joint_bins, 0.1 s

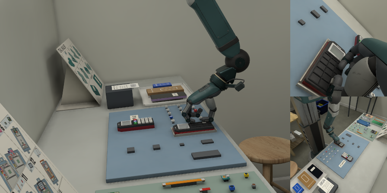R joints -4 98 110 -71 0, 389 36 826, 10 1 -99, 99 6 10, 8, tips 17 32 101, 18 66 108, 7 43 74. Torso joints 951. Camera 462 1191 1249, 8 -96 -26, -99 -5 -9

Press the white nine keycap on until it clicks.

128 128 128 128 128 34 128 128 128 128 128 128 128 128 128 128
